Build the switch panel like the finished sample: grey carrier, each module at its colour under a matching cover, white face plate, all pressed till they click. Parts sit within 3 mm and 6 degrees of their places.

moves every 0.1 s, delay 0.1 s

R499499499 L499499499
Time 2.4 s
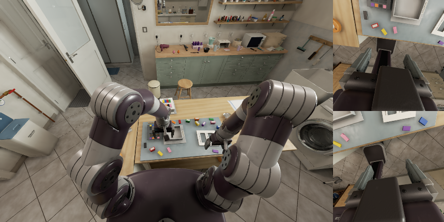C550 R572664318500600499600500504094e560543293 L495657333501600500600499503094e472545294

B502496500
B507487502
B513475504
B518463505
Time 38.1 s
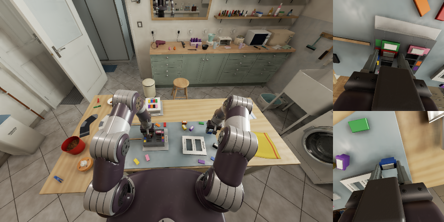C550 R586697363500600500599500484043e571582326 L465696355500600500600500503055e461574326

R447475493499497501500 L495479502500506500500
R437487492499497501500 L489484508500508500500
R433494491500497501500 L483494516500511500500
R432497491500496501500 L478500521500513500500
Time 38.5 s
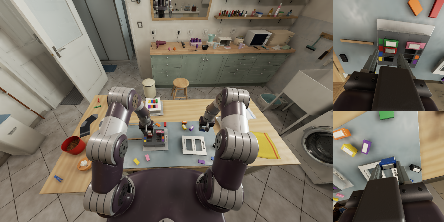C550 R566686361501600500599499488043e558570324 L463688357500600500600500494055e459569324

R433497491499496501500 L477503521500514500500
R433496491500496501500 L477503521500515500500
R433496490500496501500 L477503522500516500500
R433496490500496501500 L478503522500515500500
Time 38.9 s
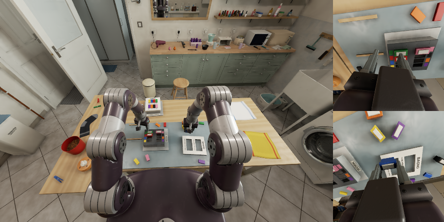C550 R537685357501600500600499493043e540567322 L454689366500600500596500472055e453573327

R433497491500496502500 L478503522501515501500
R433497491499496502500 L478503521501514501500
R434497490499496501500 L478503521500512500500
R434497490500497501500 L480503520500510500500
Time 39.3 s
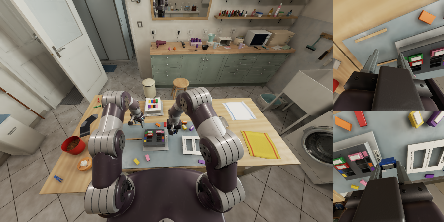C550 R509683354501600500600499499043e523567318 L444691376500600500587500451055e447580331

R433496491500497501500 L483503517501508501500
R439496491 L486504513501505501500
R448497492500498502500 L491507509
R459501494 L495508506
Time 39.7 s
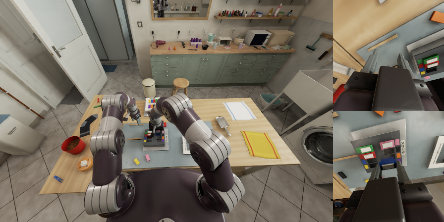C550 R481682350501600500600499503043e507571314 L436693384500600499580499440055e443588334

R473508495 L498508502
R485512497 L500507500
R494513498 L501504499
R499509499 L501501499
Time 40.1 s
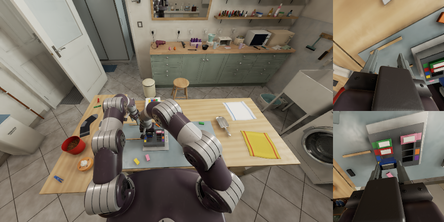C550 R468685349500600500600500504043e500577313 L435697386500600499580500440055e442592335

L501500499
hold
hold
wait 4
R502499498 L503498499
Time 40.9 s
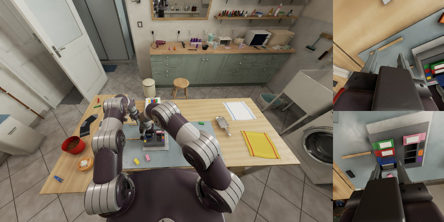C550 R467688349500600500600500504043e499579313 L435698386500600500580500440055e442593335

hold
R502499499
hold
hold
R501507499
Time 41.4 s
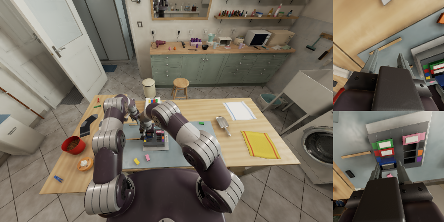C550 R468688349499600500600501504043e499579313 L435698386500600500580500440055e442593335

R502515499
R502515499
R501511499 L501499499
R502507499
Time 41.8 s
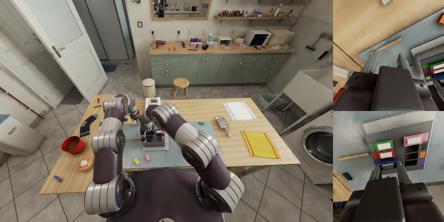C550 R468693349500600500600500504043e498583315 L435698386500600500580500440055e442593335

R502504500500500499500
hold
R502500499
hold
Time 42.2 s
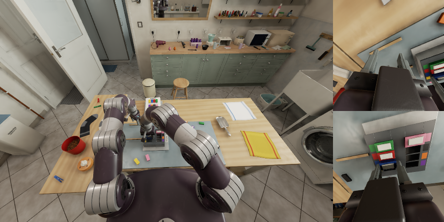C550 R468694349500600500600500504043e498584315 L435698387500600500580500440055e442593335

hold
R502505499
R501510499
R501512499
R502512499
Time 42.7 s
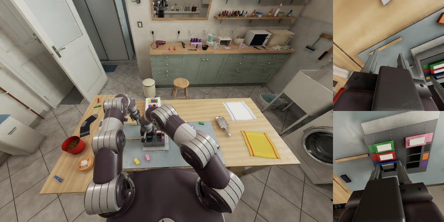C550 R468696349500600500600500504043e497586315 L435698387500600500580500440055e442593336

R503516498
R503514498
R502508498
R502501499
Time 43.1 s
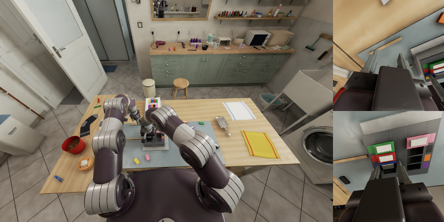C549 R467698350500600500600500504043e497587317 L435698387500600500580500440055e442593337

R501500499
hold
hold
hold
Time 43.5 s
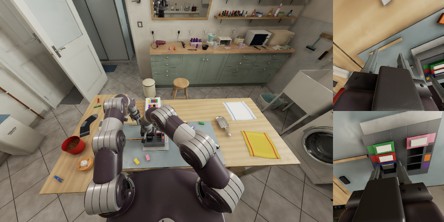C550 R468698349500600500600500504043e497586315 L435698387500600500580500440055e442593335

R501500499500500500512
hold
hold
hold
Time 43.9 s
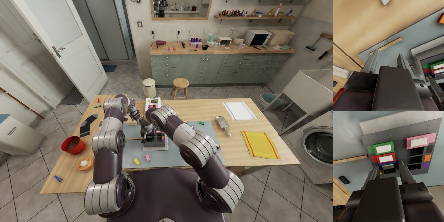C550 R468698349500600500600500504055e497587315 L435698386500600500580500440055e442593335

R501497499
R501488499
R503479499500501500500
R516475498500503500500
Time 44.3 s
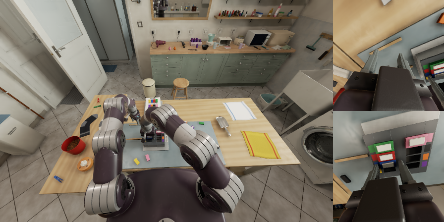C550 R468695348500600500600500504055e498585315 L435698386500600500580500440055e442593335

R532477496500505500500
R549486494500507500500
R560497494500508500500
R564502493500509499500
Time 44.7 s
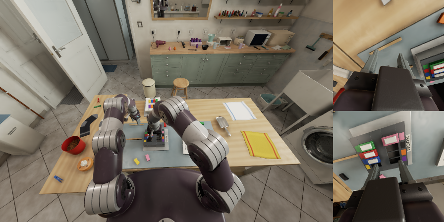C550 R484687347499600500600501496055e506574314 L435698386500600500580500440055e442593335

R565503493500510499500
R565502493500511499500
R565502492499512499500
R566503492500512499500
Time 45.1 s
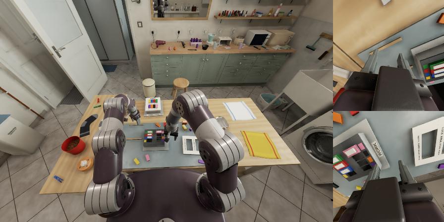C550 R511688344499600500598501480055e521568316 L435698386500600500580500440055e442593335

R566503492500512499500
R565502492500512499500
R565502492500512499500
R565503492500511499500
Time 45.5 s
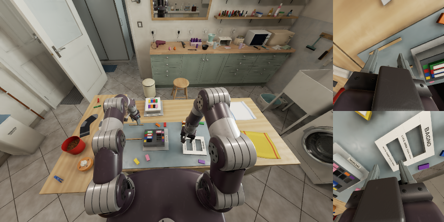C550 R539689341499600500593501462055e539566318 L435698386500600500580500440055e442593335

R565503493500511499500
R565502492500510498500
R565502492500509498500
R564502492499508499500
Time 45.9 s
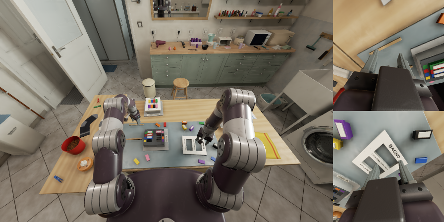C550 R567691338499600500586501448055e559567317 L435698386500600500580500440055e442593335

R561503493499507499500
R551507493500505498500
R537510495500503498500
R520511497
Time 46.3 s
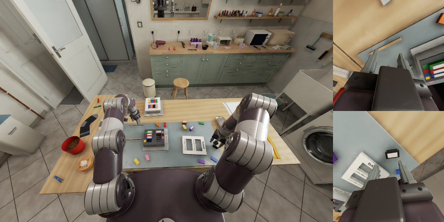C550 R590693335499600500581501441055e576570313 L435698386500600500580500440055e441593335

R507510498
R501506499
hold
hold
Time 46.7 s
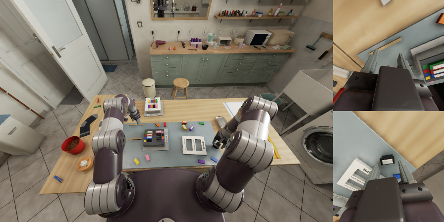C550 R594697335500600500580500440055e580574314 L435698386500600500580500440055e442593335

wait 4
R499499499
hold
hold
R498509499500501500500
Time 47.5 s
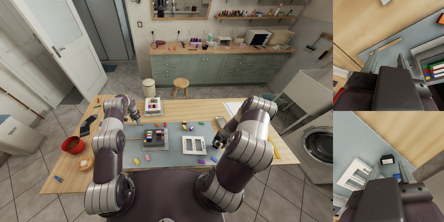C550 R594697335500600500580500440055e580574314 L435698386500600500580500440055e442593335

R497517499
R498517500501501500500
R499513500
hold
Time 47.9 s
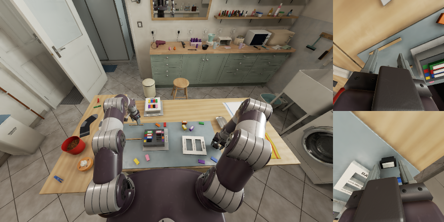C550 R593703335500600500579500439055e581579316 L435698386500600500580500440055e442593335

R500500499
hold
hold
hold
R499499499500500500477
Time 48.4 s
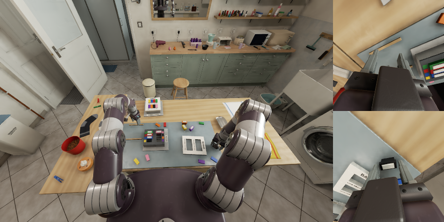C550 R593704335500600500579500439055e581581317 L435698386500600500580500440055e442593335

hold
hold
hold
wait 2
R500493499
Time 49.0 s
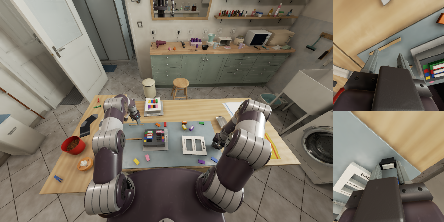C550 R593704335500600500579500439043e581581317 L435698386500600500580500440055e442593335

R499482499500499500500
R492470501500496500500
R480459503500494500500
R463462506500492501500
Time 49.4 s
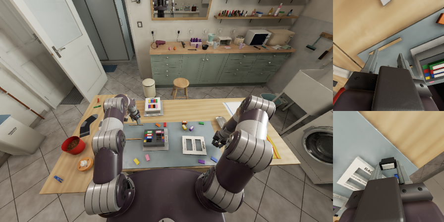C550 R589692336501600501582500443043e575570313 L435698386500600500580500440055e441593335

R446476509499490501500
R436488511499488501500
R433494511500487501500
R432496511500486501500
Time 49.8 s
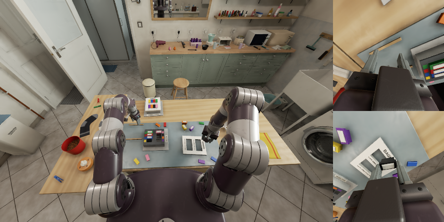C550 R568685340501600500590499456043e562564314 L435698386500600500580500440055e442593335

R432497510500486501500
R432496511500486502500
R432496510500486502500
R433497510500487502500
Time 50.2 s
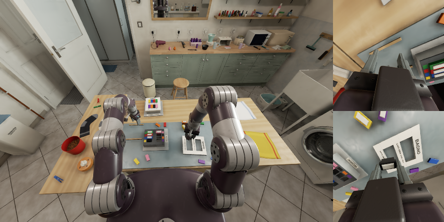C550 R538684346501600500597499476043e543563317 L435698386500600500580500440055e442593335

R433497511500487502500
R433497511500488501500
R433496511500489501500
R437496509500490502500
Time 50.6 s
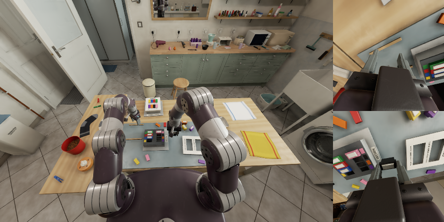C550 R510683351501600500600499494043e525566317 L435698386500600500580500440055e442593335

R445497508500492502500
R458501506500495501500
R471508504
R483512502
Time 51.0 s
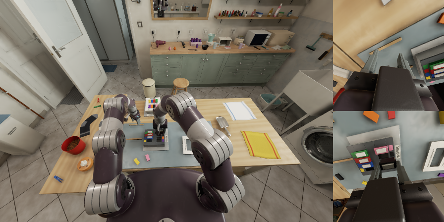C550 R488683355501600499600499504043e512571317 L435698386500600500580500440055e442593335

R493512500501500501500
R499509500
hold
hold
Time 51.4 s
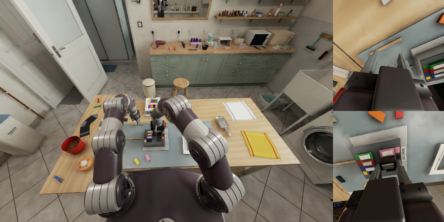C550 R485688355500600500600500505043e509576318 L435698386500600500580500440055e442593335

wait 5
R502499499
hold
hold
hold
R501507498
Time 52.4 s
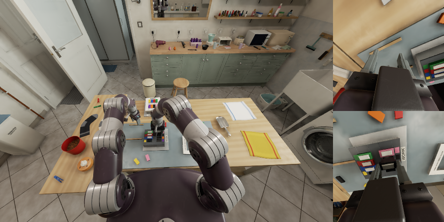C550 R485688355500600500600500505043e509576318 L435698386500600500580500440055e442593335

R502514497
R502515498
R501511499
R502507498
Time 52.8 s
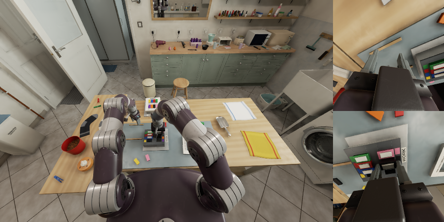C550 R485692355500600500600500505043e508579319 L435698386500600500580500440055e442593335

R502502499
hold
hold
R501505499
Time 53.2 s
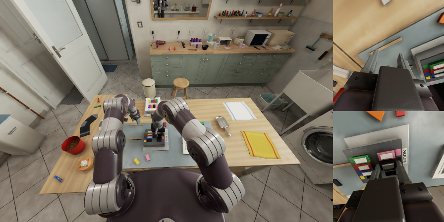C550 R485694355500600500600500505043e508581320 L435698386500600500580500440055e442593335

R501510498
R501513498
R502514498
R502516497
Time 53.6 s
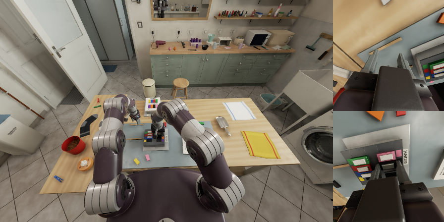C550 R485696356500600501600500504043e507582321 L435698387500600500580500440055e442593336

R502518497
R502509498
R502501498
R502500498
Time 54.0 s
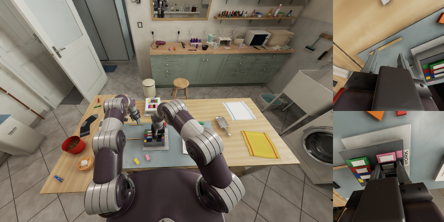C550 R485698356500600501600500505043e507584321 L435698387500600500580500440055e442593336

hold
hold
hold
R501499499500500500500
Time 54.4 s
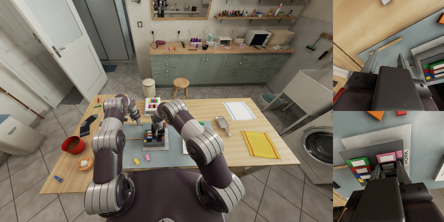C550 R485698355500600500600500505043e508583320 L435698386500600500580500440055e442593335

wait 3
R501499499500500500512
hold
R501498499
R501490499
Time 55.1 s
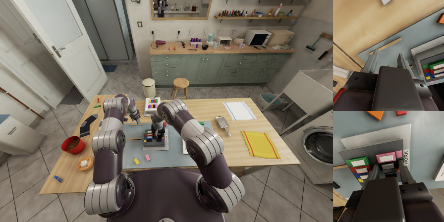C550 R485698355500600500600500505055e507583320 L435698386500600500580500440055e442593335

R502479499
R514476507500502500500
R530479519500503500500
R545489528499504500500
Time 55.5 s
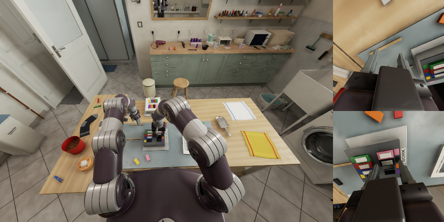C550 R488691356500600501600500503055e510578320 L435698386500600500580500440055e442593335

R554500534500505500500
R558505535500506499500
R559505535500506499500
R558505536501505499500
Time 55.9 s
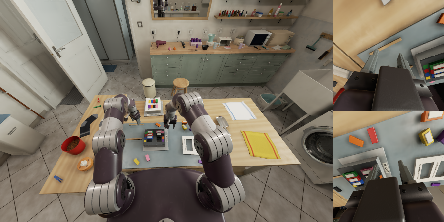C550 R509689370499600500600501496055e524579327 L435698386500600500580500440055e442593335

R557506535501504499500
R550508530501503499500
R540511524501502499500
R524512514
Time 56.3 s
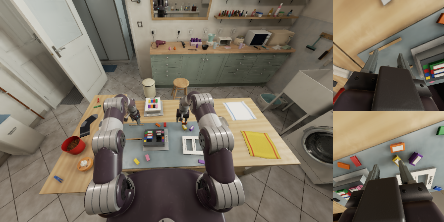C550 R533692385499600499599501489055e538587334 L435698386500600500580500440055e442593335

R509512505
R502508500
R500502499500501500500
hold
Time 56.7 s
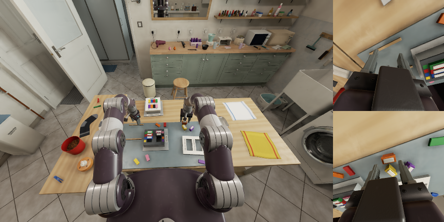C550 R540697389500600500599500489055e542593337 L435698386500600500580500440055e442593335

hold
R500500499
hold
hold
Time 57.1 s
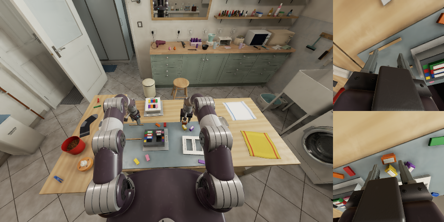C550 R540697389500600499599500488055e542594337 L435698386500600500580500440055e442593335

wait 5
R501508499501497500500
R503517499501494500500
R503517500
R501512500
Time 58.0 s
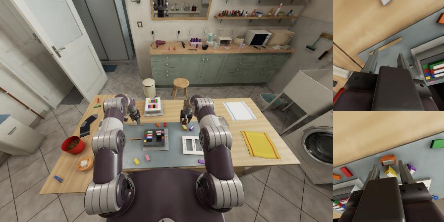C550 R540701389500600500600500492055e542597337 L435698386500600500580500440055e442593335

R500506499
hold
hold
hold
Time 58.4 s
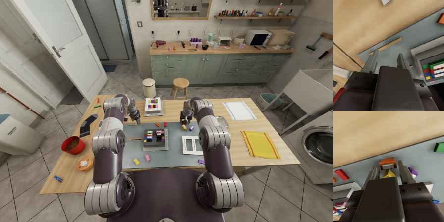C550 R540705389500600500600500493055e542600338 L435698386500600500580500440055e442593335

hold
R500499499500500500477
hold
hold
hold
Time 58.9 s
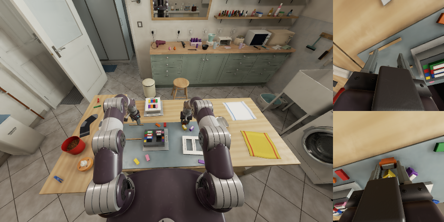C550 R540705389500600500600500493043e542600338 L435698386500600500580500440055e442593335

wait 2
R500493499
R500482499500499500500
R494469494
R483458486500498500500
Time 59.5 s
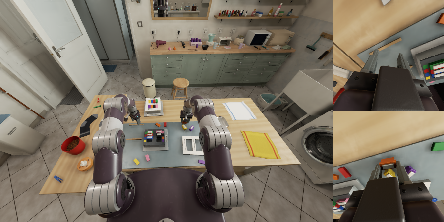C550 R540699389500600500600500494043e542597337 L435698386500600500580500440055e442593335

R470460476
R456474466499497500500
R448487460499496500500
R445492458499496500500
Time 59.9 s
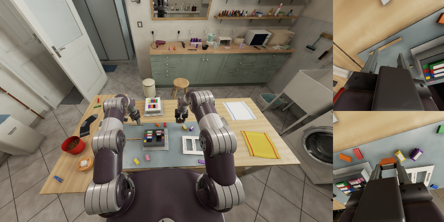C550 R525686378500600501600500498043e535580330 L435698386500600500580500440055e442593335

R445494457499497501500
R446494458499497501500
R448495460499497501500
R453495463
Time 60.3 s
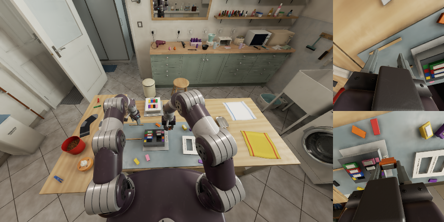C550 R498683359501600501600499503043e517571319 L435698386500600500580500440055e442593335

R463499470499498501500
R474507479
R485512487
R494513494
